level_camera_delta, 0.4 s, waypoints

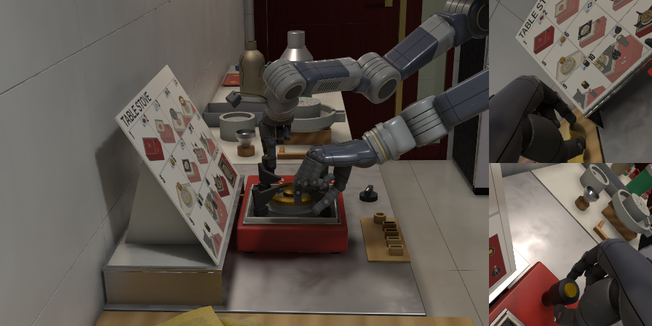R 39 490 1398, 0 100 3, -14 -2 99, 20, tips 15 23 124, 15 72 125, 6 45 63, -10 43 56, -22 42 51. L 95 442 1027, -45 88 -17, 89 43 -11, 9, tips 15 -30 125, 15 -64 126, 7 -44 74, -10 -40 66, -22 -39 59. Base. Camera 605, -1 34 94, 100 3 0

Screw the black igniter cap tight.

R500501501499423499506t500496500i500503500m500499509r500497506l501498505 L500500500500500500501t500500500i500500500m500500500r500500500l500500500 B500500500
